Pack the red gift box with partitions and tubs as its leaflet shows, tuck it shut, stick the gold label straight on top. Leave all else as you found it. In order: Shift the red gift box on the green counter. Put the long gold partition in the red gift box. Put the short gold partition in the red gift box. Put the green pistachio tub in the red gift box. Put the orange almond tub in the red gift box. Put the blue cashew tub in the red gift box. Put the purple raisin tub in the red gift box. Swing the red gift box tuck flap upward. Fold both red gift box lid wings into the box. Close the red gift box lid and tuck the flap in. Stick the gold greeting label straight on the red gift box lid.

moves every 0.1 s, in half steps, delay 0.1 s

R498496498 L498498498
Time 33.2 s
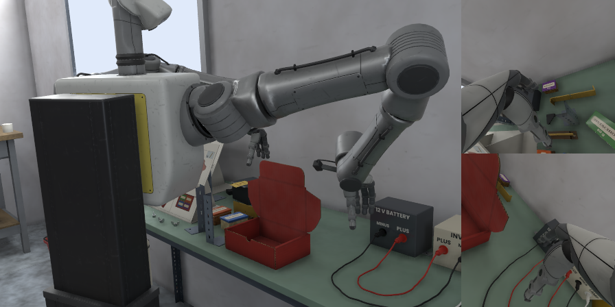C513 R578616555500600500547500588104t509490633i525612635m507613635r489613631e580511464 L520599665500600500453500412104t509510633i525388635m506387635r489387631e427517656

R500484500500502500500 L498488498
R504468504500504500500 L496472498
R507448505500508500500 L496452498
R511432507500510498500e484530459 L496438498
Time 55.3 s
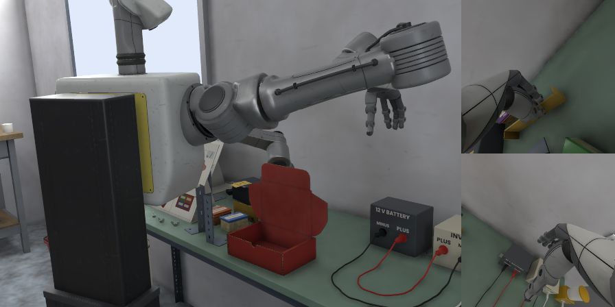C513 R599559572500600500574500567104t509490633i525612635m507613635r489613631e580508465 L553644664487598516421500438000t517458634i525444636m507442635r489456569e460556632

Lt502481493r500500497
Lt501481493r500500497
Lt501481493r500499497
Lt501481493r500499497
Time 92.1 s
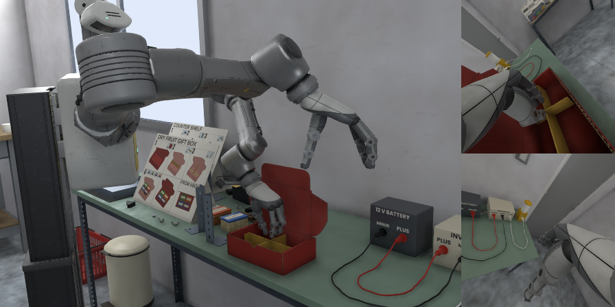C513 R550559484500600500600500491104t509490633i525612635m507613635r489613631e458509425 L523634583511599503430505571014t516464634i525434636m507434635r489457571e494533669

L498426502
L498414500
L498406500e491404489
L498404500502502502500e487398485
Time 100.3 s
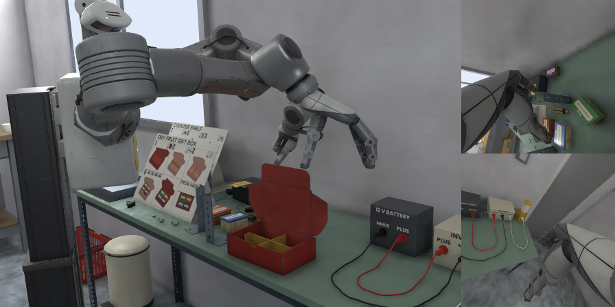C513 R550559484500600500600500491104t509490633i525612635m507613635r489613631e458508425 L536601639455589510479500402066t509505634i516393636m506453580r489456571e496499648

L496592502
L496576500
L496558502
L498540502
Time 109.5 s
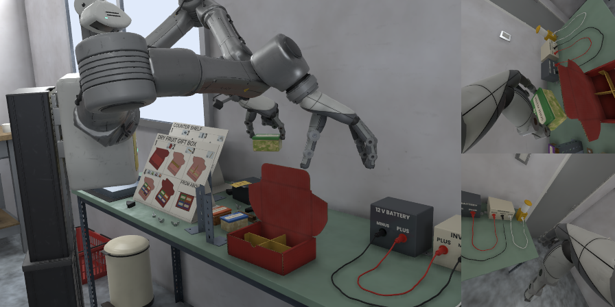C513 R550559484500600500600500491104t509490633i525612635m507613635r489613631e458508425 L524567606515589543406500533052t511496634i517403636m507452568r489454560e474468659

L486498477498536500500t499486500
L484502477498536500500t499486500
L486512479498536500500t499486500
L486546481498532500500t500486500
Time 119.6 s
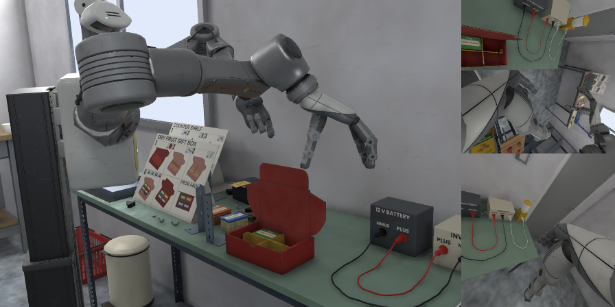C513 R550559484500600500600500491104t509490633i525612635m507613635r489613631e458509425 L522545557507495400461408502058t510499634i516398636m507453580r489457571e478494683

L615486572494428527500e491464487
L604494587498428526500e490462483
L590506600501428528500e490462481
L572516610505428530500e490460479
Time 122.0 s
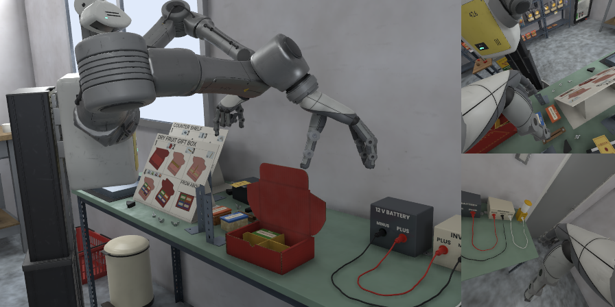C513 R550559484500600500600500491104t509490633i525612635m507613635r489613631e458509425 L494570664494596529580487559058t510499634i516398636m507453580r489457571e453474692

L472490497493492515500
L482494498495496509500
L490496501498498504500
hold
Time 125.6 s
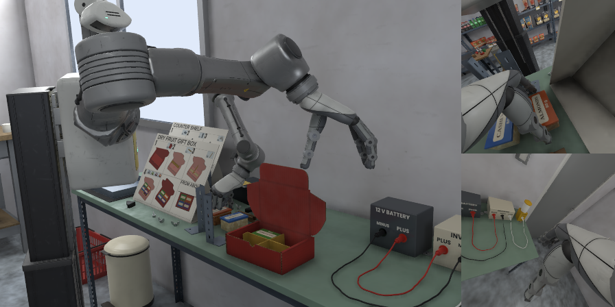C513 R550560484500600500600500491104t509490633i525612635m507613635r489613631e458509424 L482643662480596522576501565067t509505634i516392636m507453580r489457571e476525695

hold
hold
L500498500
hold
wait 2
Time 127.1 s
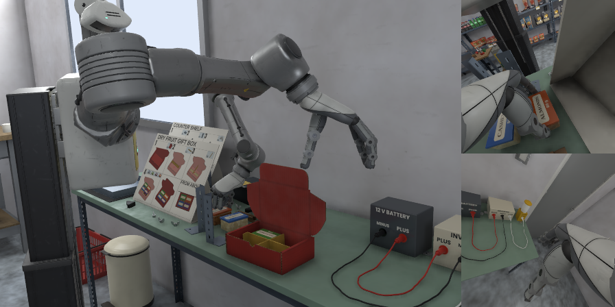C513 R550559484500600500600500491104t509490633i525612635m507613635r489613631e458509424 L483643662481596522576501565053t511497634i517403636m507453578r489456569e476525695

Lt500486500i500514500m500500497r500500497
Lt500486500m500500497r500500497
Lt500486500m500500497r500499497
Lt500486500m500500497r500499497
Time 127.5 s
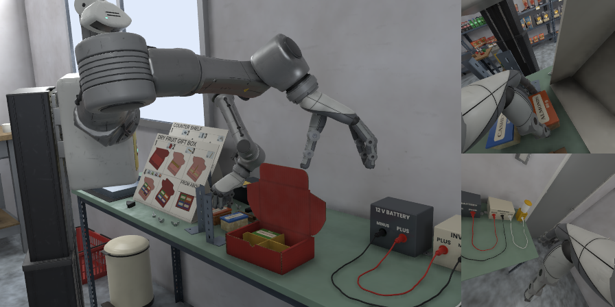C513 R550559484500600500600500491104t509490633i525612635m507613635r489613631e458509424 L483643662480596522576501565052t511496635i516403636m507453574r489456565e476525695

L498494502t500486500m500500497r500499497
L498484502t500486500m500500497r500499497
L500466500t500486500i501513500m500500497e496474500
L502450502t500486500m500499498r500499498e492464503
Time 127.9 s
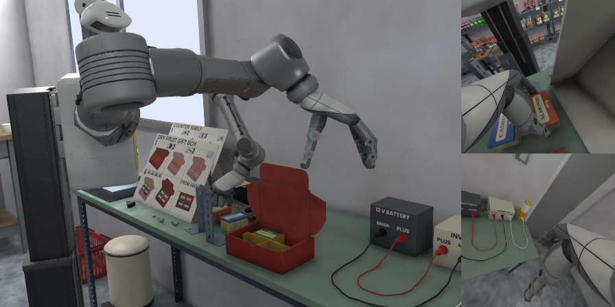C513 R550559484500600500600500491104t509490633i525612635m507613635r489613631e458509424 L483640662481596522576501565052t511497634i516404636m507453570r489455562e475524696

L509434505t500485500m500499498r500499499e486456505
L517418506t500486500e484448503
L519406506t500486500e478440504
L511398505t500486500e474438504
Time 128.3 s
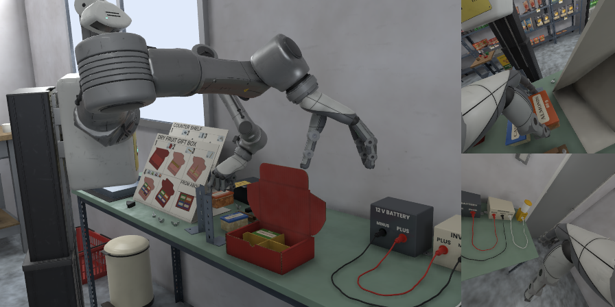C513 R550559484500600500600500491104t509490633i525612635m507613635r489613631e458509424 L486625663481596522576500565053t511496634i517403636m507452568r489454560e472513697

L502396504t500486500e468438505
L498394502t500486500e466442505
L498396500t500486500e466444503
L498396500t500486500e466444499
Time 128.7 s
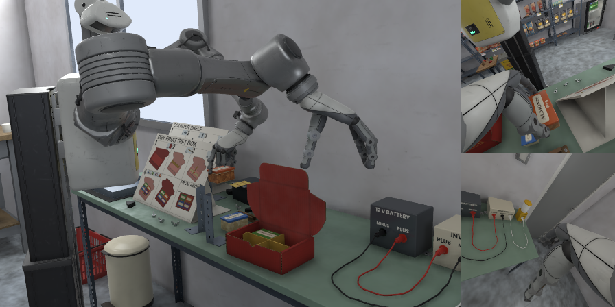C513 R550559484500600500600500491104t509490633i525612635m507613635r489613631e458509424 L487602663481596522576500565052t511496634i517403636m507452567r489454560e464499699

L498396500t500486500e466448497
L498396500t499486500e466454497
L498406502t499486500e470460497
L496422502t499486500e478468496
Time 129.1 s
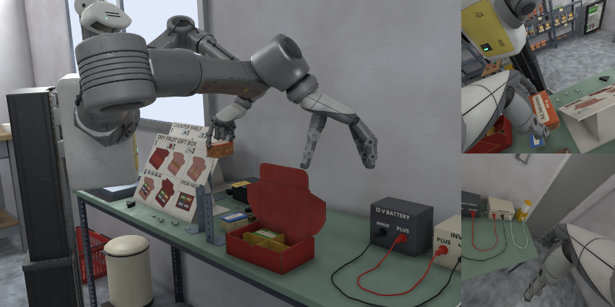C513 R550559484500600500600500491104t509490633i525612635m507613635r489613631e458509425 L487580663482596522576500565052t511496634i517403636m507452567r489454560e455487699

L498440502t499486500e486476495
L498456502t499486500e491484495
L498474500t499486500
L498488500t499486500
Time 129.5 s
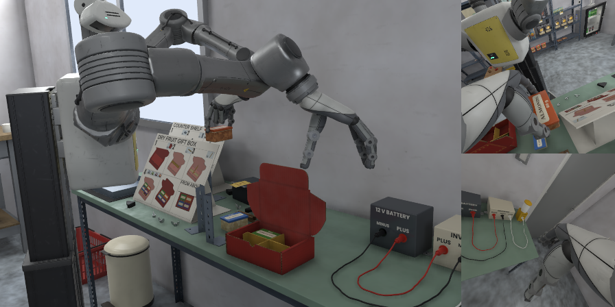C513 R550559484500600500600500491104t509490633i525612635m507613635r489613631e458509425 L487568663481596522576500565052t511496634i517403636m507452567r489454560e450481699

Lt499486500
Lt499486500
Lt499486500
Lt499486500
L498500500t499486500
L505500487500506500500t499486500
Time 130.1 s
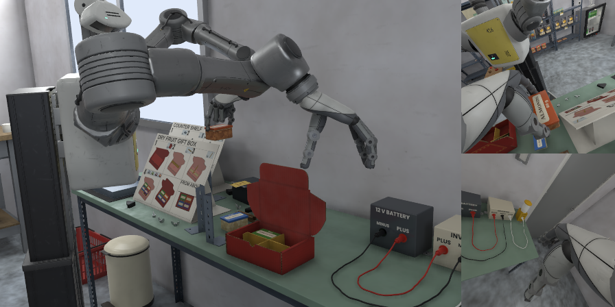C513 R550559484500600500600500491104t509490633i525612635m507613635r489613631e458509425 L487567663480596522576501565052t511496634i517403636m507452567r489454560e450481698

L514498473500514500500t499486500
L520498458500522500500t499486500
L527498447500528498500t499486500e556494455
L533498439500532498500t499486500e563494444
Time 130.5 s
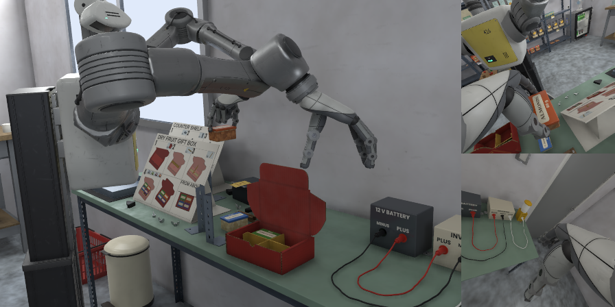C513 R550559484500600500600500491104t509490633i525612635m507613635r489613631e458509425 L491567656483595524584501555052t511496634i517403636m507452567r489454560e456481694

L534498435500536500500t499486500e567500438
L536500432498538500500t499486500e566504434
L536500432498536500500t499486500e562504432
L536498432500536498500t499486500e558506430
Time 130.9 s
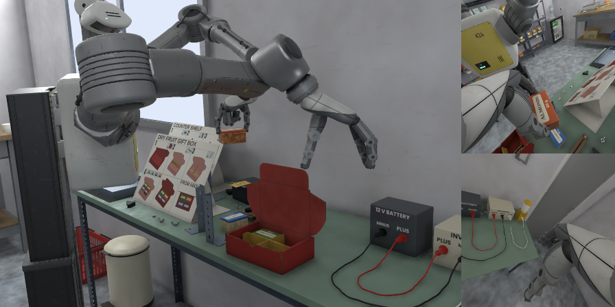C513 R550559484500600500600500491104t509490633i525612635m507613635r489613631e458509425 L500567641490596528595501530053t511496634i517403636m507452567r489454560e470480681

L534498433500536498500t499486500e554510431
L534498433500536498500t499486500e550512429
L534498433500538500500t499486500e546512428
L536500432498538500500t499486500e543514426
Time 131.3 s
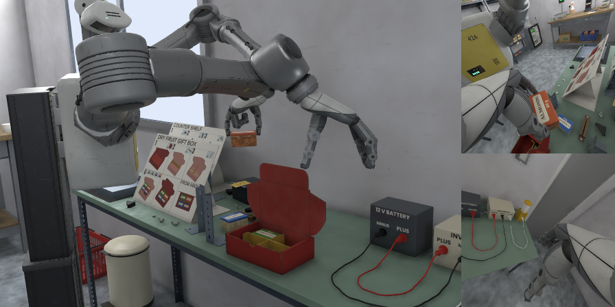C513 R550559484500600500600500491104t509490633i525612635m507613635r489613631e458509425 L508567626498596529600501503052t511496634i517403636m507452567r489454560e481481666

L536500434498536498500t499486500e537514426
L536498434500536498500t499486500e533516427
L534498435500538498500t499486500e529518427
L534498435500538498500t499486500e527520427
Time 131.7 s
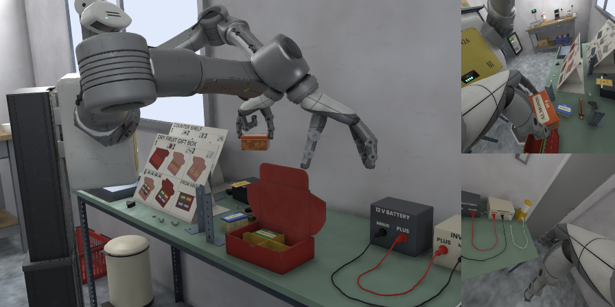C513 R550559484500600500600500491104t509490633i525612635m507613635r489613631e458508425 L517567611506596528597501475052t511496634i517403636m507452567r489454560e489484650

L536498434500536498500t499486500e523522428
L536498434500536498500t499486500e519520426
L536500434500538498500t499486500e511510419
L534506435500538498500t499486500e506506411
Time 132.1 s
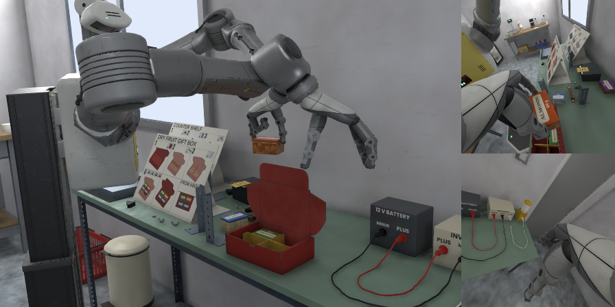C513 R550559484500600500600500491104t509490633i525612635m507613635r489613631e458509425 L526567596513596525586501449052t511496634i517403636m507452567r489454560e494488634

L534518437500536498500t499486500e507518419
L527548447500530498500t499486500e515544440
L517580464500522498500t499486500e520560456
L508598483t499486500e519564470
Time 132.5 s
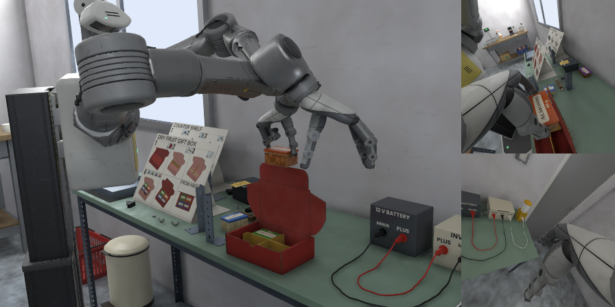C513 R550559483500600500600500491104t509490633i525612635m507613635r489613631e458508425 L533575583519596522572502430053t511496634i517403636m507452567r489454560e495492618

L500604496498504496500t499486500e519566484
L494606501t499486500e517568486
L494602501t499486500e517580492
L494594501t499486500e515580493
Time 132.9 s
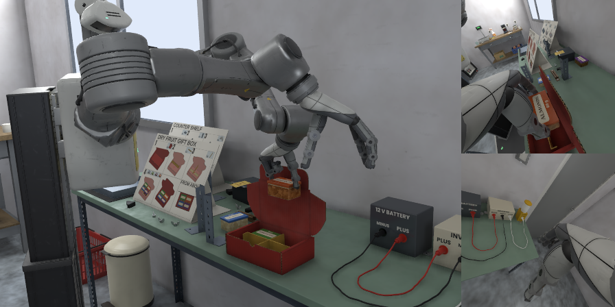C513 R550559484500600500600500491104t509490633i525612635m507613635r489613631e458508425 L534598581520596521569501428052t511496634i517403636m507452567r489454560e499506613

L494588503t499486500e511572487
L496572502t499486500e505556487
L496554502t499486500
L494536503t499486500
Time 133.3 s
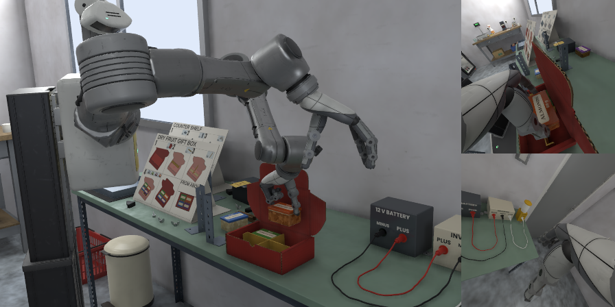C513 R550559484500600500600500491104t509490633i525612635m507613635r489613631e458509425 L533616581520596521569501428052t511496634i517403636m507452567r489454560e502521611

L496520500t499486500
L496508500t499486500
L496500502t499486500
Lt499486500
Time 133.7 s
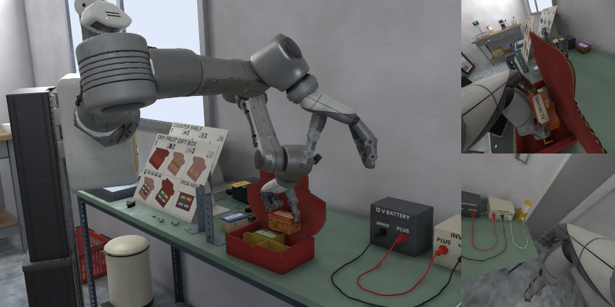C513 R550559484500600500600500491104t509490633i525612635m507613635r489613631e458509425 L533621581521596521569500428052t511496634i517403636m507452567r489454560e502526611

Lt499486500
Lt499486500
Lt499486500
Lt499486500
L496496502t498486500
Lt498486500
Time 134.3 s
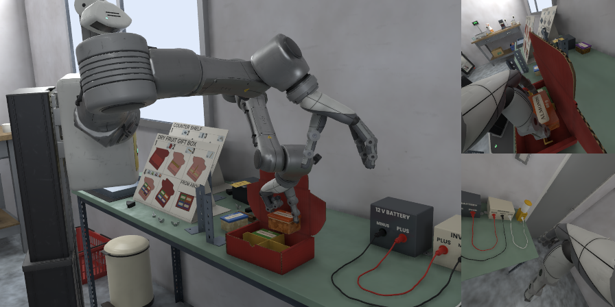C513 R550559484500600500600500491104t509490633i525612635m507613635r489613631e458508425 L533621581521596520569500428052t511496634i517403636m507452567r489454560e502526611

Lt498486500
Lt498486500
Lt498486500
L502506502t498486500
L508522503502500502500t498486500e502544498
L513538505t498486500e500574504
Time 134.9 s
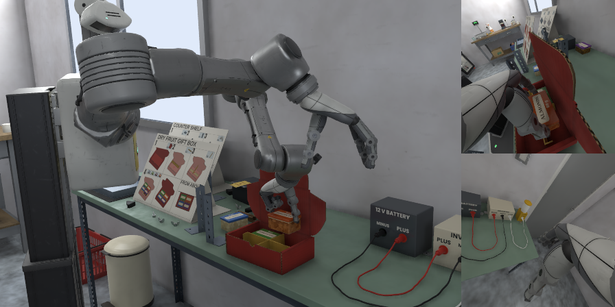C513 R550559484500600500600500491104t509490633i525612635m507613635r489613631e458508425 L533621581521596520569500428053t511496634i517403636m507452567r489454560e502526611

L511550505502502500500t498486500e498586504
L507552505t498486500e494582505
L500548504t498486500e492574503
L496538500t498486500e490558503
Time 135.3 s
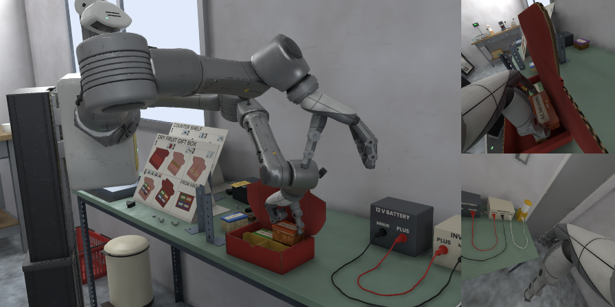C513 R550560484500600500600500491104t509490633i525612635m507613635r489613631e458508425 L536631582520596522569503428053t511496634i517403636m507452567r489454560e502542613

L496524500t498486500e492540501
L496512500t498486500e495524494
Lt498486500e497512494
Lt498486500
